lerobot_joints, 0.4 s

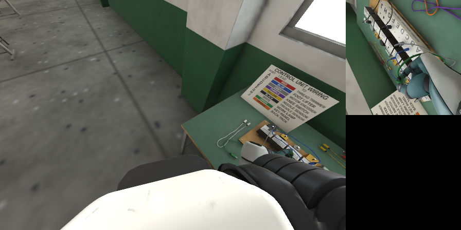R joints -57 52 121 -14 -105 -79, 78 -578 233, 17 -98 7, -54 -15 -83, 2, tips 14 36 125, 16 60 125, 7 45 63, -10 43 56, -22 42 51. Torso joints 454. Base. Head -12 57. Camera 57 -19 783, 53 -11 -84, -21 -98 0
{"j1.pos": -56.9, "j2.pos": 51.8, "j3.pos": 121.1, "j4.pos": -13.7, "j5.pos": -104.8, "j6.pos": -79.1, "grip.pos": 2, "thumb_x.pos": 14.0, "thumb_y.pos": 35.9, "thumb_z.pos": 124.6, "index_x.pos": 16.1, "index_y.pos": 60.2, "index_z.pos": 125.3, "middle_x.pos": 6.8, "middle_y.pos": 45.0, "middle_z.pos": 63.0, "ring_x.pos": -10.0, "ring_y.pos": 43.3, "ring_z.pos": 55.6, "little_x.pos": -21.9, "little_y.pos": 42.1, "little_z.pos": 50.8, "t1.pos": 454.1, "forward.pos": 0.0, "left.pos": 0.0, "turn_left.pos": 0.0, "pan.pos": -12.3, "tilt.pos": 57.4}

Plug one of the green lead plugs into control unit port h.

{"j1.pos": -56.8, "j2.pos": 51.8, "j3.pos": 121.1, "j4.pos": -13.8, "j5.pos": -104.9, "j6.pos": -79.2, "grip.pos": 0, "thumb_x.pos": 15.3, "thumb_y.pos": 45.6, "thumb_z.pos": 121.8, "index_x.pos": 17.6, "index_y.pos": 49.3, "index_z.pos": 121.7, "middle_x.pos": 6.7, "middle_y.pos": 45.1, "middle_z.pos": 63.0, "ring_x.pos": -10.3, "ring_y.pos": 42.9, "ring_z.pos": 55.8, "little_x.pos": -21.5, "little_y.pos": 42.1, "little_z.pos": 50.8, "t1.pos": 454.1, "forward.pos": -80.5, "left.pos": -34.4, "turn_left.pos": -0.1, "pan.pos": -12.3, "tilt.pos": 57.4}
